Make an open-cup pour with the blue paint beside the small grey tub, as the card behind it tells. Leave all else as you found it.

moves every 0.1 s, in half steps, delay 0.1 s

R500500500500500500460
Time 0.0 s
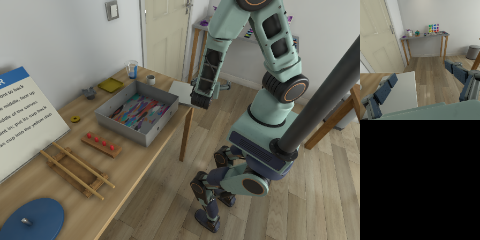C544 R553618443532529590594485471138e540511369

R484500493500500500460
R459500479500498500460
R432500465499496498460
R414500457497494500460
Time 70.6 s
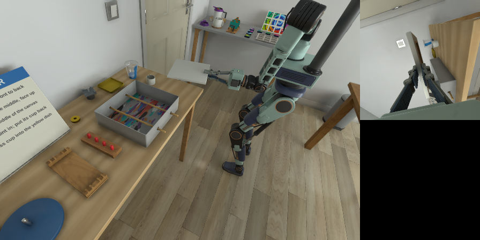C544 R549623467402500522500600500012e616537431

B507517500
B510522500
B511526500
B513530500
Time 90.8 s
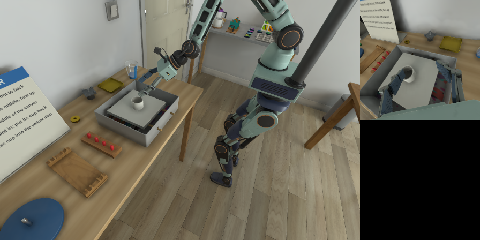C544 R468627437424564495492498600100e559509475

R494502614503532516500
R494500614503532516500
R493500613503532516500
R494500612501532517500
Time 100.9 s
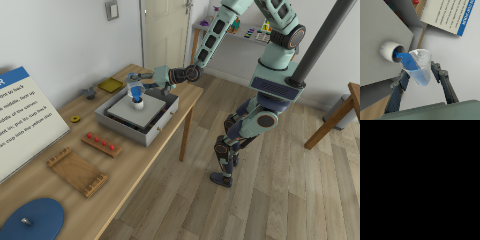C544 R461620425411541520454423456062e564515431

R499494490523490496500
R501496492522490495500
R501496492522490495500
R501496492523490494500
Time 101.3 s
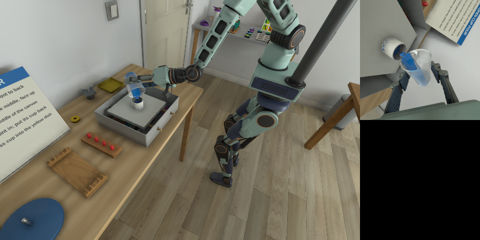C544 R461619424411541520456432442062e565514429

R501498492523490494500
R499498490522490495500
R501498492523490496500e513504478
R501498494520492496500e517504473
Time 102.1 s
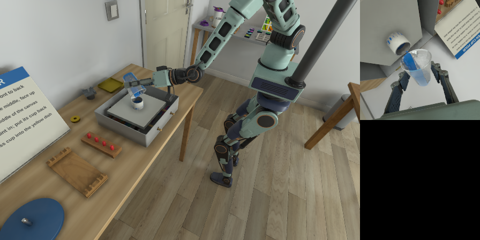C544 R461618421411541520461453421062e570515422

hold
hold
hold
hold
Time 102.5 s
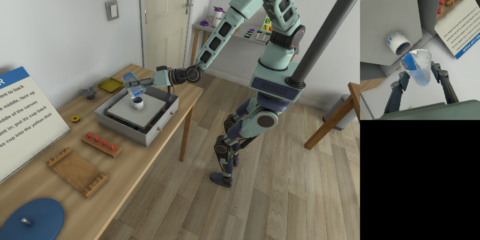C544 R461618421411541520461453421062e570515422

hold
hold
hold
hold
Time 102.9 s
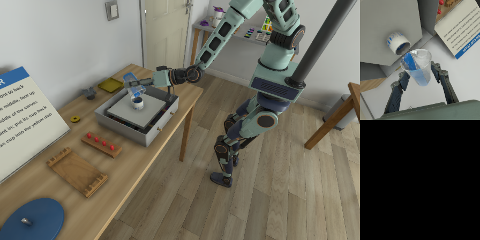C544 R461618421411541520461453421062e570515422

hold
hold
hold
hold
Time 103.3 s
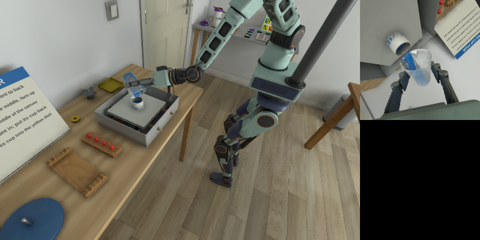C544 R461618421411541520461453421062e570515422

hold
hold
hold
hold
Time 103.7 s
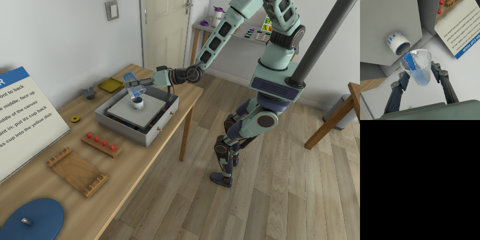C544 R461618421411541520461453421062e570515422

hold
hold
hold
hold
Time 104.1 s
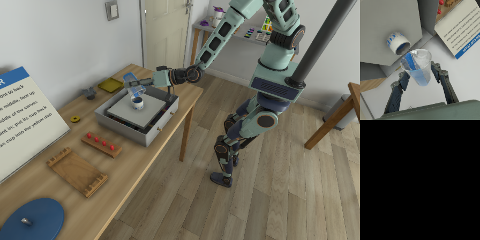C544 R461618421411541520461453421062e570515422

hold
hold
hold
hold
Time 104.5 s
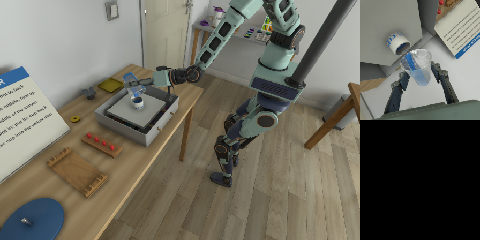C544 R461618421411541520461453421062e570515422

hold
hold
hold
hold
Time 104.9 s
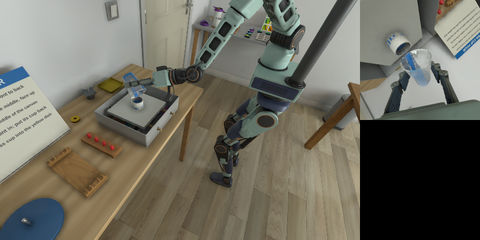C544 R461618421411541520461453421062e570515422

hold
hold
hold
hold
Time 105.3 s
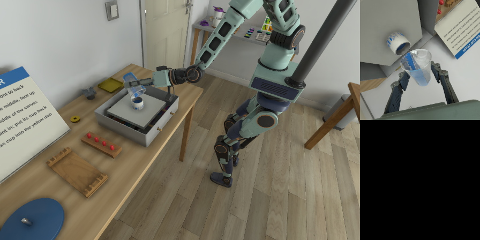C544 R461618421411541520461453421062e570515422

hold
hold
hold
hold
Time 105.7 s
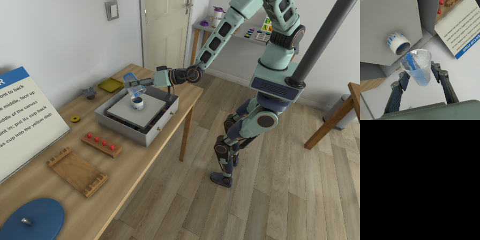C544 R461618421411541520461453421062e570515422

hold
hold
R500502503491504502500
R499502506483508504500
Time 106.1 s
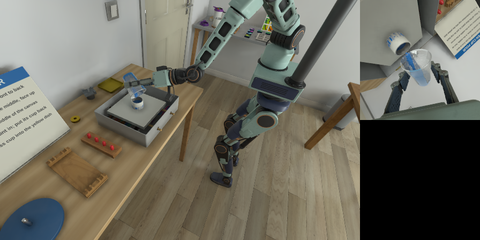C544 R461618421411541520460451423062e569515423

R499504511475510505500
R499504514470514507500
R500504513467514507500
R502506512467514507500
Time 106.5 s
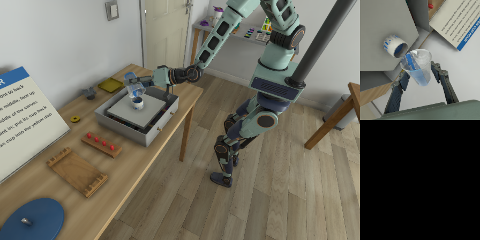C544 R461619423411541520456434439062e567515426

R502506514467516507500
R500508513467516507500
R500508513467514507500
R502508514467514507500
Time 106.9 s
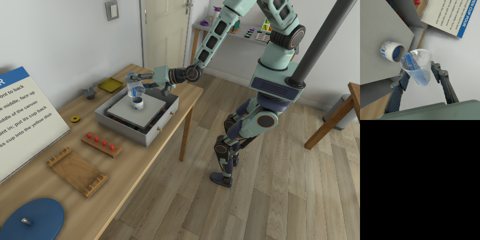C544 R462620426411541520454419463062e565515430

R503510513468514508500
R503512510467514507500
R503510513467516507500
R503508513467516507500
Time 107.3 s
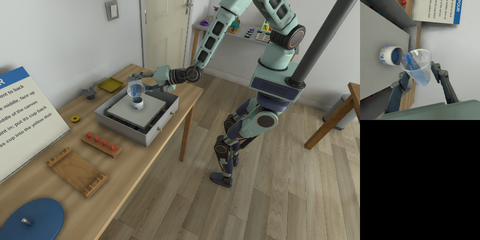C544 R462622428411541520456411487062e563515433

R503508510467514507500
R505504509467514507500
R505500509468514508500
R505498506468516508500
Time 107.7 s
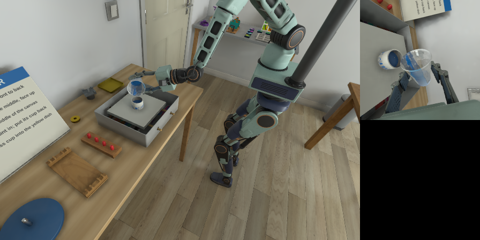C544 R463623431411541520462409518062e560516438

R505498506467516507500
R505498506467514507500
R505500506467514507500
R504502505467514507500
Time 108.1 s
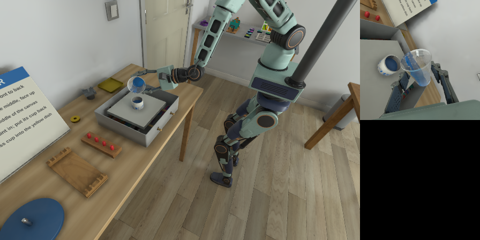C544 R464623432411541520469414540062e559515441

R505504506465516508500
R506506508467516507500
R505508509467514507500
R505510509468514508500
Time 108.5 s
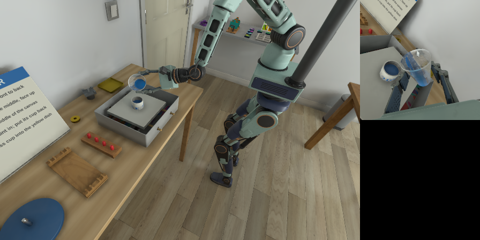C544 R465624433411541520480426564062e558516445

R505510509468514508500
R505508509467514507500
R504504507467516507500
R503498503467516507500
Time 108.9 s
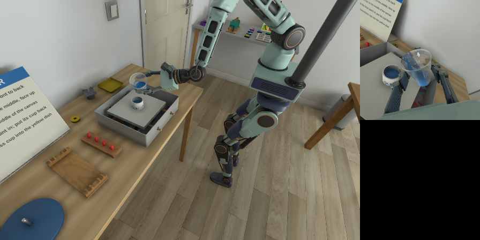C544 R466626436411541520494446584062e555517450

R500494500467514507500
R501490502467514507500e495500528
R501490502467514507500
R500492500467514507500
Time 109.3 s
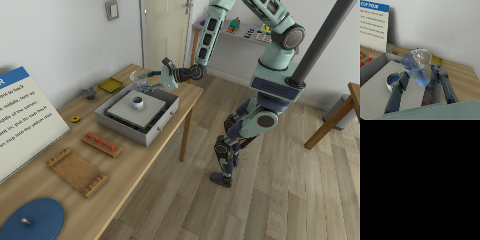C544 R467624436411541520507469595062e554517455

R499490498467514507500
R498488504468516508500
R494482518471516509500
R488478536477516506500
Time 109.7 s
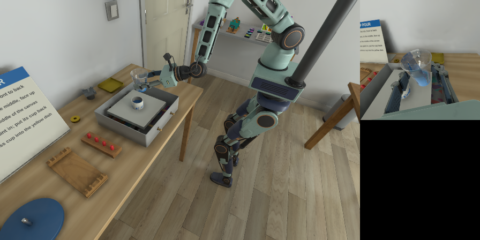C544 R467622436411541520518491598062e554517458

R477470563487514503500
R470470585496512501500
R465476602498512501500
R465486605500512500500
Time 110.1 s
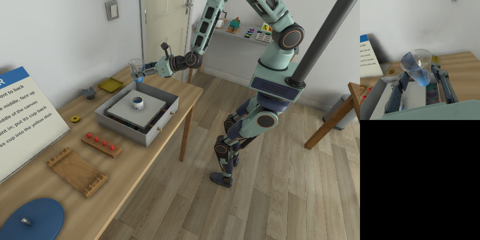C544 R460616454413540527530500596062e556513468

R464498600500512500500
R464510600500510500500e492516543
R464524600500510500500e486528546
R465532599500510500500
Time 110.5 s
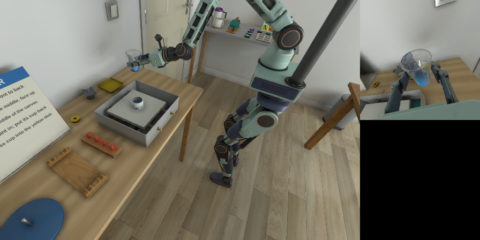C544 R453617474415541533536500593062e556514474

R468540592500508500500
R470544585500506500500
R482530554
R496510517
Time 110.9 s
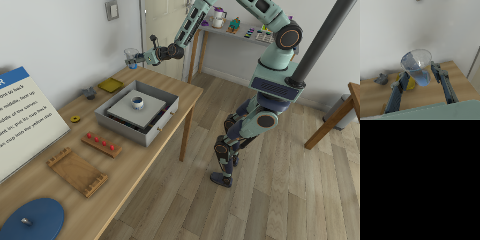C544 R446626493417541538542500591062e551524483

R502498499
hold
R498504504500502500500
R489526530500504500500
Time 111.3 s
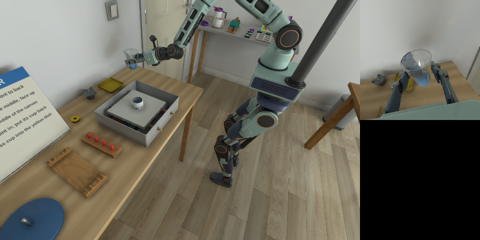C544 R446626494417541538542500591062e551524483

R478552558500504500500
R479572556
R488578533500502500500
R496570511
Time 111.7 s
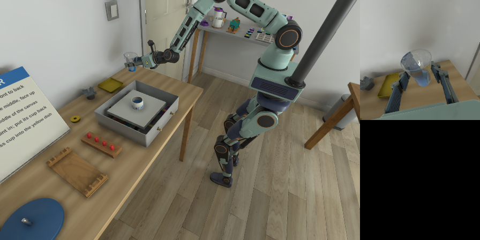C544 R442639504418541540544500590062e547537487

R500556503
R500536500e492534506
R499524498
R500512500
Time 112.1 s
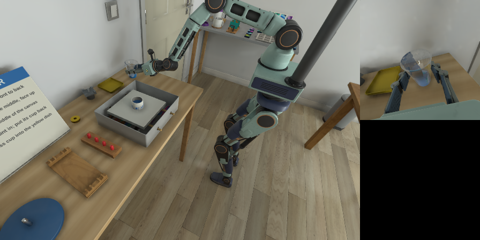C544 R442649504418541541545500590062e544545488

hold
hold
R500500500500500500528
hold
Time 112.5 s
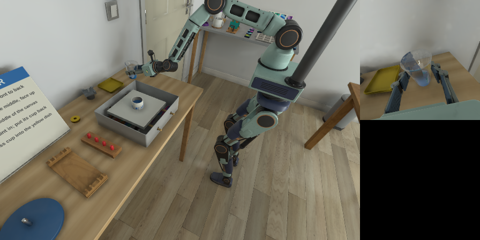C544 R442649504418541540544500590063e544545488

hold
hold
hold
hold
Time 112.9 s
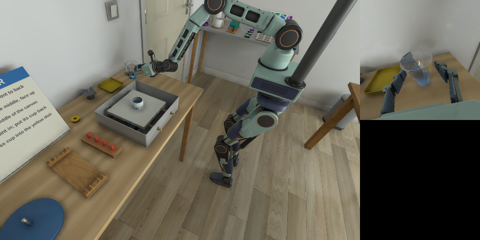C544 R442649504418541540544500590090e544545488

hold
hold
R524490488500500500494
R552480475
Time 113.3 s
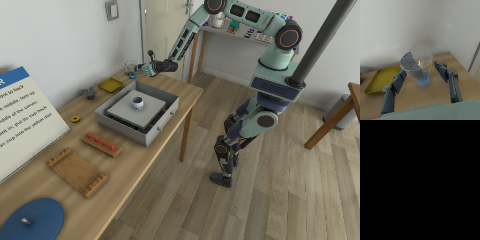C544 R444648503418541540544500590088e545544488

R567468462502498499500
R572458453502496496500
R552440444501492492500
R527426433503488485500e536410478
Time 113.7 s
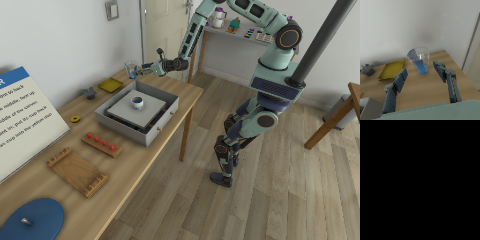C544 R457641495418542539542499591084e547534486

R516420422503484482500
R516428416502480480500
R517436408501478479500
R519444404499476480500
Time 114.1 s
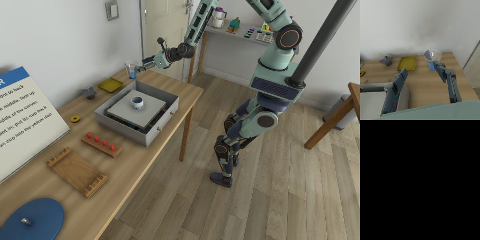C544 R461625478420552529529492595084e556514481

R519454401497474484500
R519460401496474485500
R523464400496474485500
R526466397495472488500
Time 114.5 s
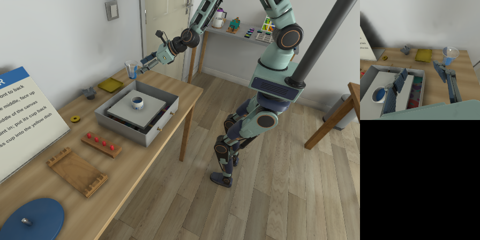C544 R466614454424564510507492599084e568499472

R529470395494470490500
R532474398494472490500
R538480396494470490500
R537492401494472492500
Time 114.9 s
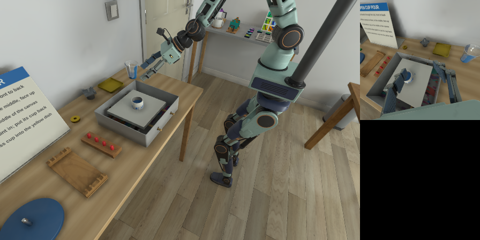C544 R473608432428569491485497599084e574493467

R521526428495480494500
R501556457496488495500
R489562478
R489546493
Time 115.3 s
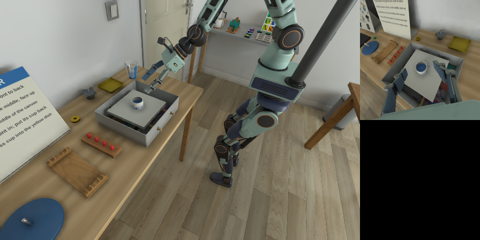C544 R476616420432571482475500597084e570497467

R493524501
hold
R500500500
hold
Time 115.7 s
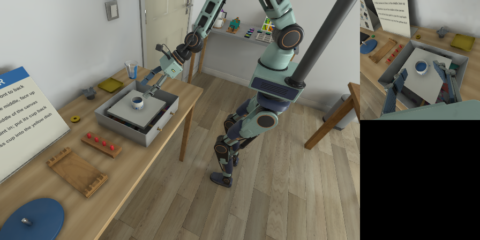C544 R474620420432571482474500597084e565502469

R500500500
hold
hold
hold
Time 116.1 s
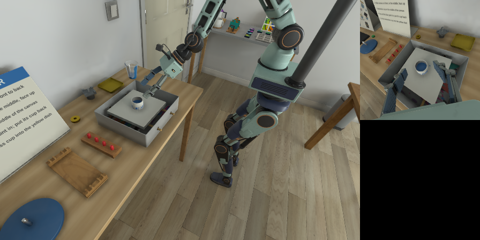C544 R474620420432571482474500597084e565502469

R489518496
R476534494
R468546490
R468548490
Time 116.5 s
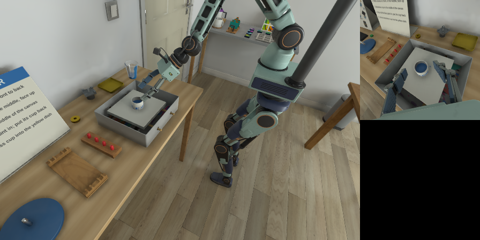C544 R470627419432571482475500597084e560508468

R475546492
R483542496
R489534496
R490528498
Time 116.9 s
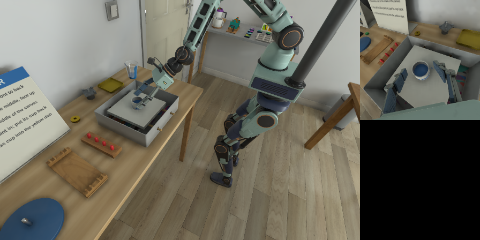C544 R466635418432571482475500597084e555515468

R495516497
hold
hold
hold
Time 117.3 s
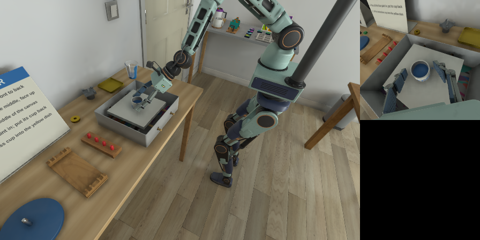C544 R465638417432571482475500597084e552519468

R501500502500500500467
hold
hold
hold
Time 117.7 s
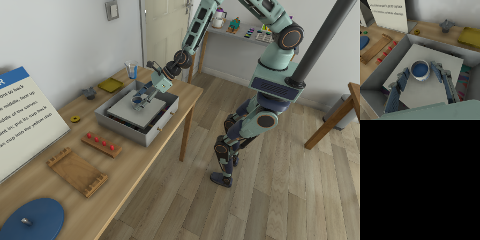C544 R465638417432571482475500597064e552519468

hold
hold
hold
hold
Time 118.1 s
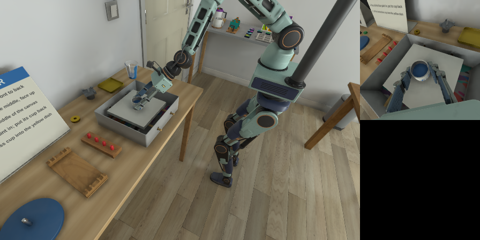C544 R465638417432571482475500597053e552519468

hold
hold
hold
R500496500
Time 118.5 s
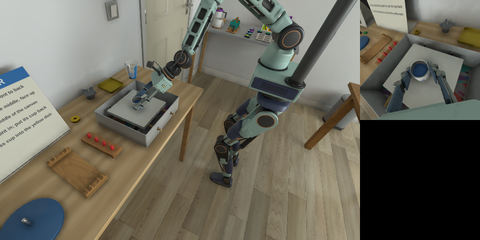C544 R465638417432571482475500597053e552519468

R500494500
R500492500
R499492498
R499492498
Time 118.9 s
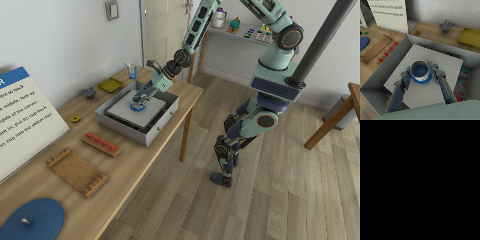C544 R465636417432571482474500597053e553517468

R500490500
R501484502
R500474500
R500456500
